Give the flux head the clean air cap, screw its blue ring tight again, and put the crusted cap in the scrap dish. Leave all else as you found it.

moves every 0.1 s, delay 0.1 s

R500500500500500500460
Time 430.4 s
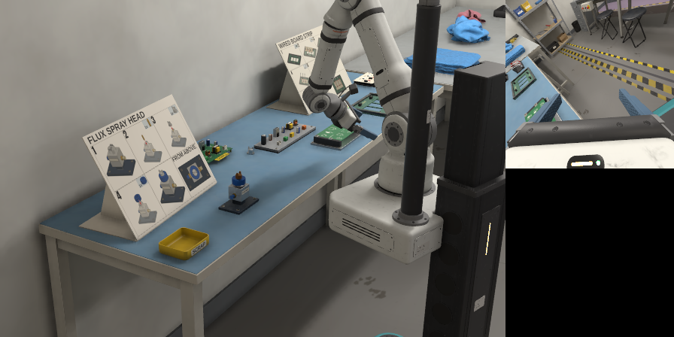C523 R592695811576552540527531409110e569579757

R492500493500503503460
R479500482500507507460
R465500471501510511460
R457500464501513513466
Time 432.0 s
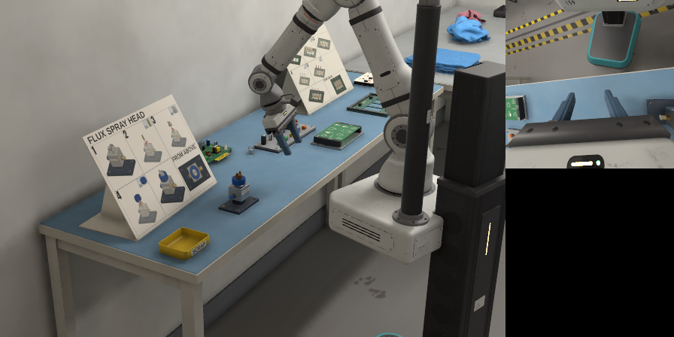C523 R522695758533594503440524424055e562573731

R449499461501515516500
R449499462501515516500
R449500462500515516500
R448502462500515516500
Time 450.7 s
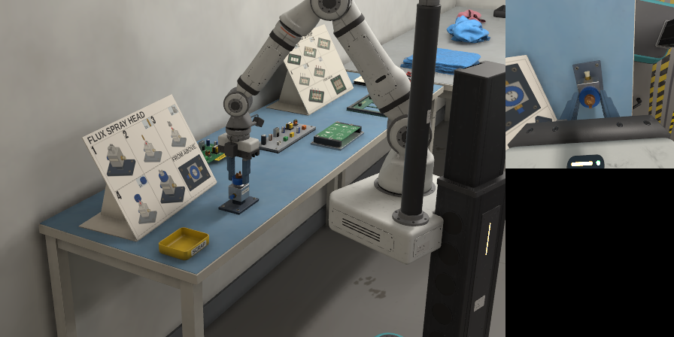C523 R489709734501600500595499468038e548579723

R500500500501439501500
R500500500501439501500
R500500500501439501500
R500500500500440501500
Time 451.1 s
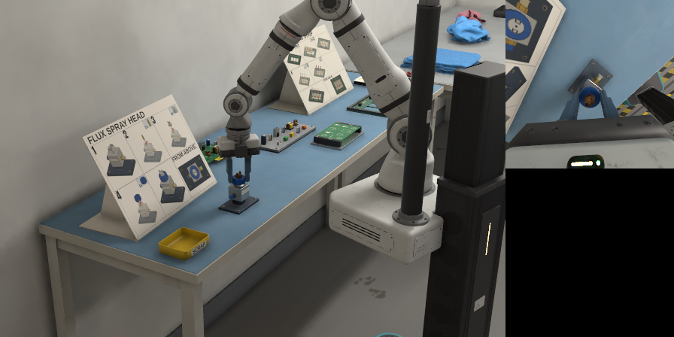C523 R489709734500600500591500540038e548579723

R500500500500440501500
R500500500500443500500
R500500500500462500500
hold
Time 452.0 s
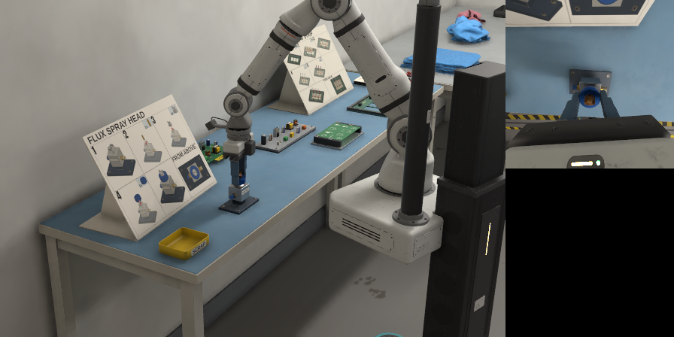C523 R489709734500600500539500592044e548579723

hold
R500500500500512500500
R500500500500535500500
R500499500500553500500
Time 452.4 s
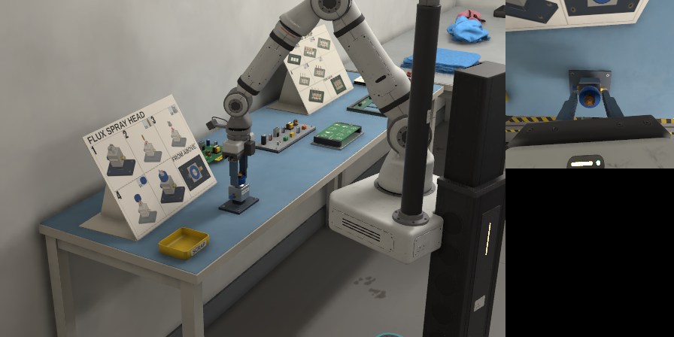C523 R489709734500600500557500582047e548579723

R500499500500560500500
R500500500500560500500
R500500500500560500500
R500500500500560500500
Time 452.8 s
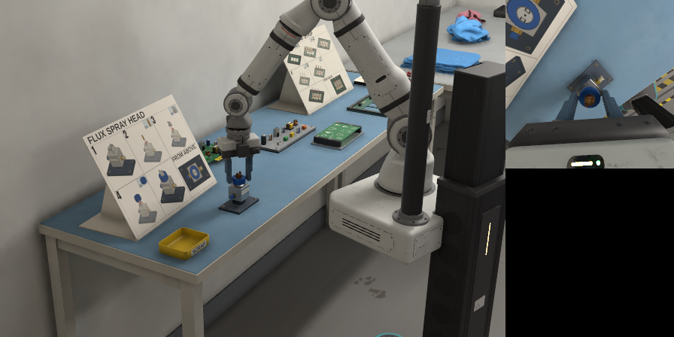C523 R489709735500600500599500514047e548579723

R500499500499561500500
R500500500499561500500
R500500500500561500500
R500500500500560500500
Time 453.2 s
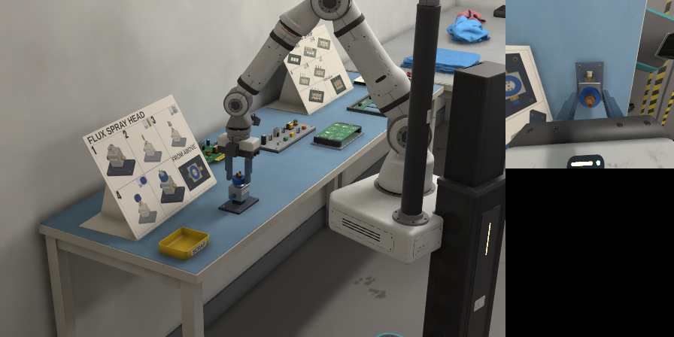C523 R489709735500600500569500428047e548579723

R500500499500560500500
R500500500500560500500
R500500500500561500500
R500500500499561500500
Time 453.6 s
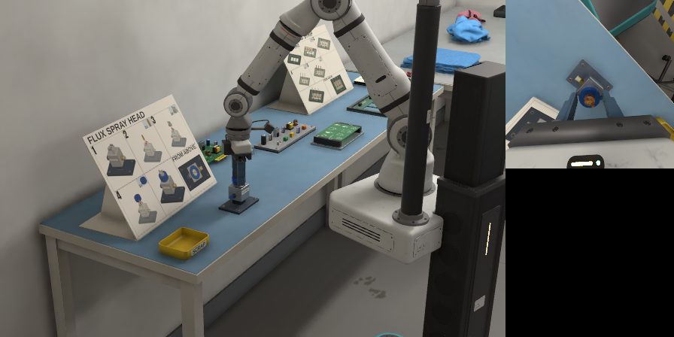C523 R489709734500600500493500400047e548579723

R501499500499561500500
R500500500499560500500
R500500500500560500500
R500500500500560500500
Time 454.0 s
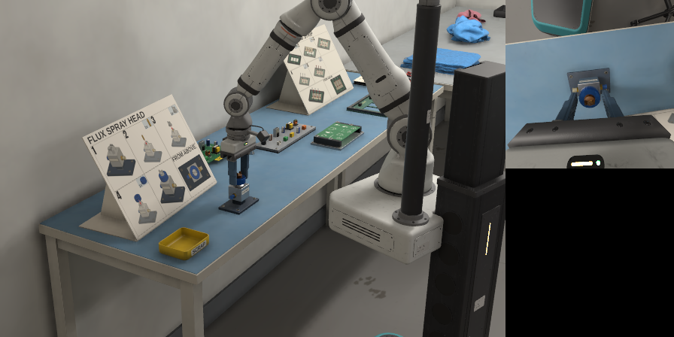C523 R489709734500600500428500430047e548579723

R500499500500561500500
R500499500499561500500
R500500500499561500500
R500500500500560500500
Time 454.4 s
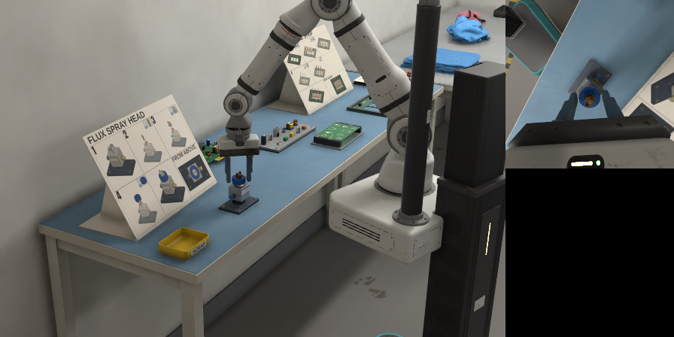C523 R489709735500600500402500517047e548579723

R500500500500560500500
R500500499500560500500
R500500500500561500500
R500500500500548500460
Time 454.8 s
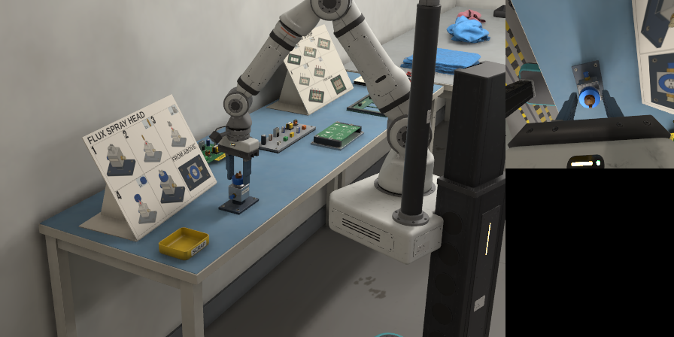C523 R489709734500600500438500579047e548579723

R500500500500524501460
R501500500500506501460
R501500500500499500490
R501500500500499500490
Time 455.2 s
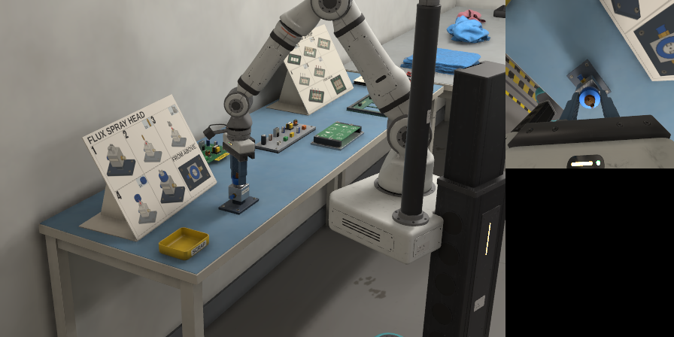C523 R489709734500600500456500590038e548579723

R501500500500500500490
hold
hold
hold
R501500500500476500500
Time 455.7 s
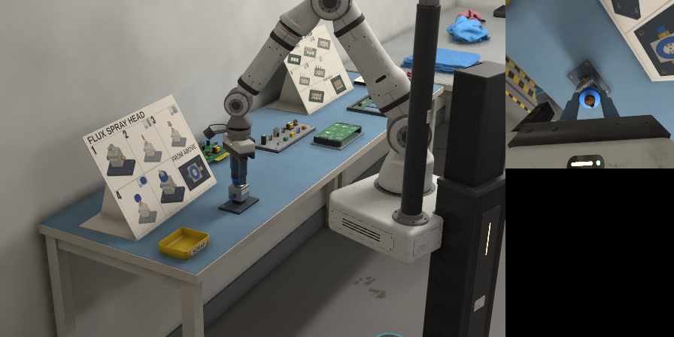C523 R489709734500600500456500590038e548579723

R501500500500453500500
R501500500501440500500
R500500500501439500500
R500500500501439500500
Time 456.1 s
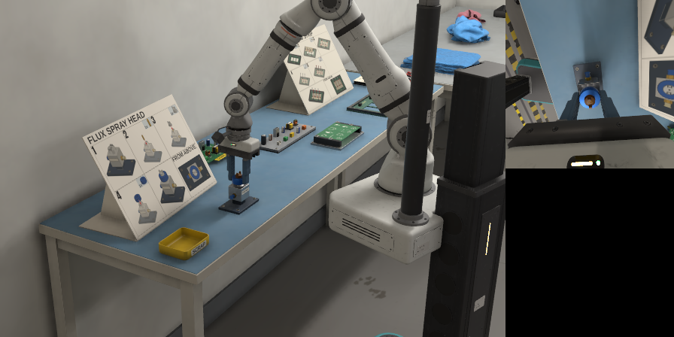C523 R489709734500600500408500539038e548579723

R500500500501439500500
R500499501501439500500
R500499501501439500500
R500500501501440501500
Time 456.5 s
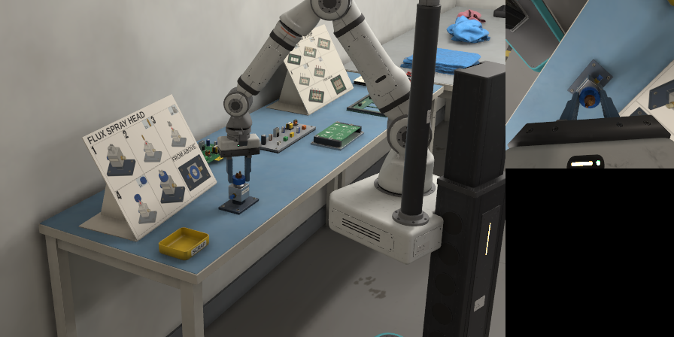C523 R489709734500600500414500448038e548579723

R500500500501440501500
R499500500501439501500
R499499500501439500500
R499499500501440500500
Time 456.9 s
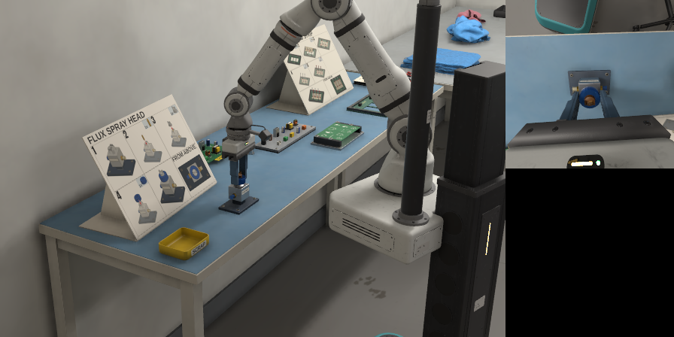C523 R489709734500600500471500404038e548579723

R499499500500440500500
R499499500501439500500
R499500500501439501500
R499500500500439501500
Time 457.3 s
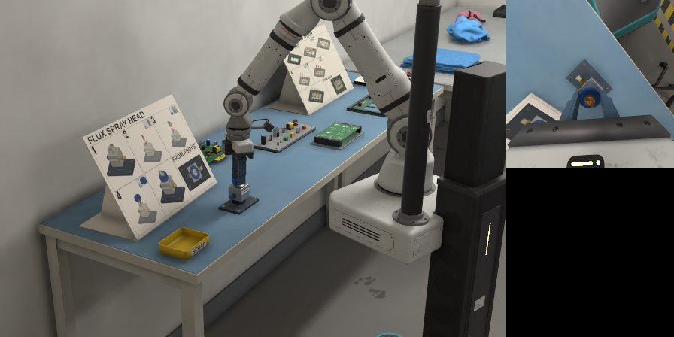C523 R489709735500600500560500420038e548579723

R499500499501440501500
R499499499501440501500
R500499499501439501500
R500500499501439501500
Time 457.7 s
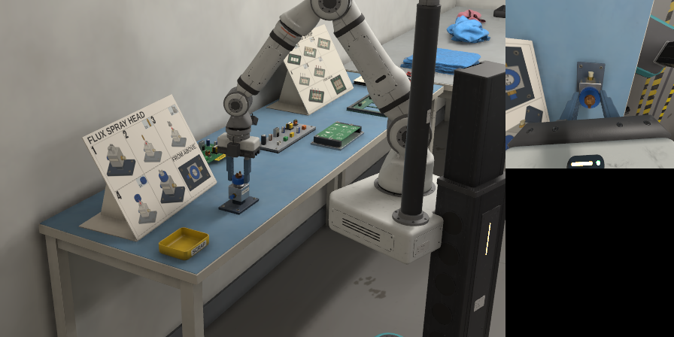C523 R489709735500600500598499481038e548579723

R500500499500439501500
R500500499500440501500
R500500499500440501500
R500499499500439501500
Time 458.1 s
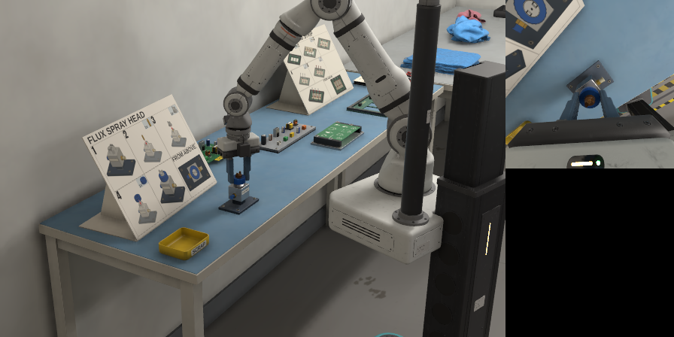C523 R489709735500600500580500560038e548579723

R500499499500443501500
R500500499500463501500
R500500499500484500500
hold
